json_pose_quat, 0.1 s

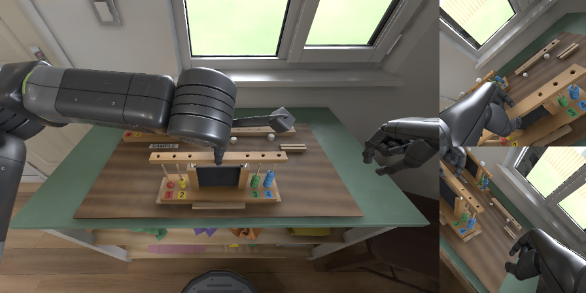R 359 -329 224, 0 1 -100, 96 27 1, 5, tips 15 32 125, 16 61 125, 6 44 74, -10 40 66, -21 39 60. L 413 1 191, 0 0 -100, -100 0 0, 11, tips 15 -28 124, 15 -63 125, 7 -45 63, -10 -43 56, -22 -41 51. Base. Head 0 37. Camera 159 -2 487, 69 0 -72, 0 -100 0
{"right": {"position": [0.359, -0.329, 0.224], "rotation": [0.000, 0.606, 0.796, 0.003], "gripper": 0.005, "thumb": [0.015, 0.032, 0.125], "index": [0.016, 0.061, 0.125], "middle": [0.006, 0.044, 0.074], "ring": [-0.010, 0.040, 0.066], "little": [-0.021, 0.039, 0.060]}, "left": {"position": [0.413, 0.001, 0.191], "rotation": [0.001, 0.706, -0.708, -0.002], "gripper": 0.011, "thumb": [0.015, -0.028, 0.124], "index": [0.015, -0.063, 0.125], "middle": [0.007, -0.045, 0.063], "ring": [-0.010, -0.043, 0.056], "little": [-0.022, -0.041, 0.051]}, "base": [0.000, 0.000, 0.000], "head": [-0.001, 0.647]}

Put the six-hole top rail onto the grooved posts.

{"right": {"thumb": [0.014, 0.032, 0.125], "index": [0.015, 0.061, 0.126], "little": [-0.021, 0.039, 0.059]}, "left": {"position": [0.413, 0.001, 0.185], "rotation": [0.003, 0.706, -0.708, -0.004], "gripper": 0.000, "thumb": [0.017, -0.049, 0.117], "index": [0.018, -0.045, 0.119], "little": [-0.021, -0.041, 0.051]}}
